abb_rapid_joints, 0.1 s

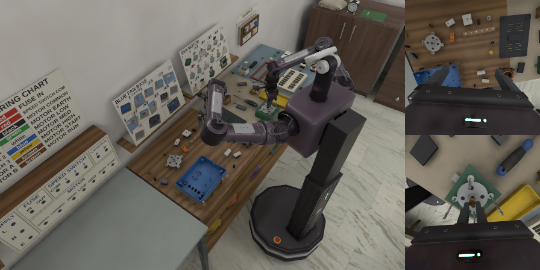R joints 101 38 -120 101 -67 5 92, 467 -186 102, -2 -2 -100, 87 -50 0, 15. L joints 140 64 -131 117 -78 12 138, 462 312 283, 20 0 -98, 0 -100 0, 110. Torso joints 762. Base. Camera -448 941 1440, 55 -35 -76, -59 -80 -6
T_ROB_R: MoveAbsJ [101.4,37.6,-120.0,101.3,-67.2,4.5,92.0], vmax, fine, tool0;
T_ROB_R: g_MoveTo 15.0;
T_ROB_L: MoveAbsJ [140.5,64.0,-130.6,116.8,-78.3,11.8,138.2], vmax, fine, tool0;
T_ROB_L: g_MoveTo 110.0;
Set_torso [762.3];
Set_base [0.0,0.0,0.0];

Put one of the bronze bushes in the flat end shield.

T_ROB_R: MoveAbsJ [100.7,35.3,-120.4,99.4,-68.5,4.9,92.4], vmax, fine, tool0;
T_ROB_R: g_MoveTo 0.0;
